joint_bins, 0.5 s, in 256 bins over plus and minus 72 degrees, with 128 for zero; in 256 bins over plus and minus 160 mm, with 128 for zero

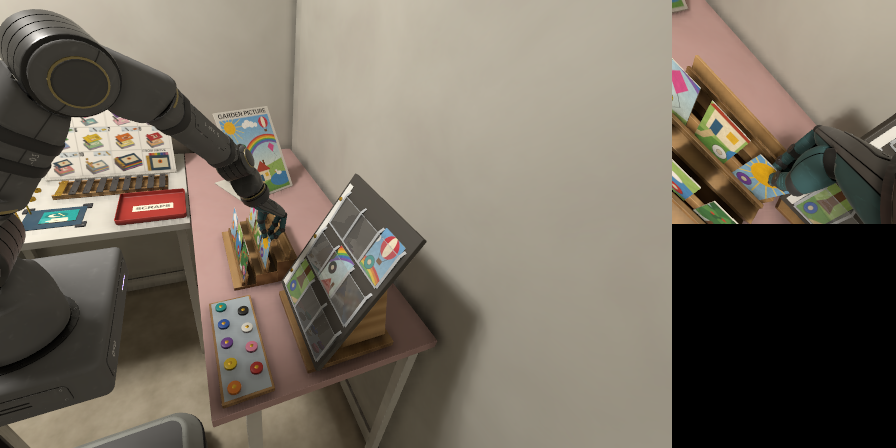R joints -3 31 27 108 -55 30 69, 484 185 130, -18 0 -98, 98 -1 -18, 0, tips 13 32 105, 18 43 106, 3 44 106. Torso joints 580. Base. Camera 333 -450 611, 39 73 -56, 91 -40 11

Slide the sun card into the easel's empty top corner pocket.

136 121 136 123 141 138 112 0 129 134 125 128 125 127 128 127 126 128 128 128 128
